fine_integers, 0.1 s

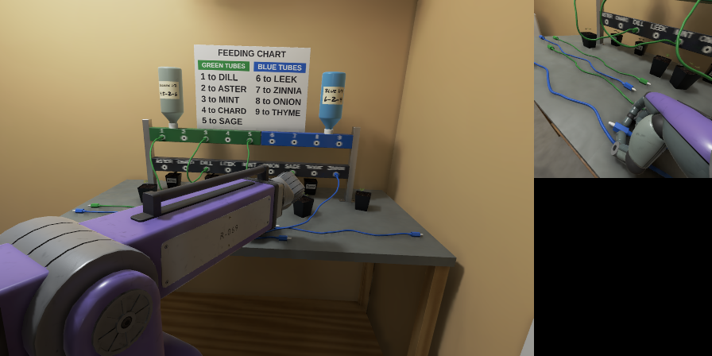R 562 91 -2, -33 30 -90, 77 64 -7, 0, tips 18 35 105, 19 57 103, 7 32 76, -8 29 69, -17 31 60. Base. Camera -89 -281 402, 87 40 -28, 42 -91 3
56215,9150,-195,-11665,-24290,-1830,0,1846,3497,10538,1927,5655,10262,673,3224,7583,-794,2860,6886,-1656,3069,6009,0,0,0

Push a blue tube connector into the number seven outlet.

56215,9207,-341,-11669,-24288,-1832,1,2044,5598,9056,2325,3905,8959,667,3190,7424,-805,2822,6702,-1480,2984,6448,11,11,3
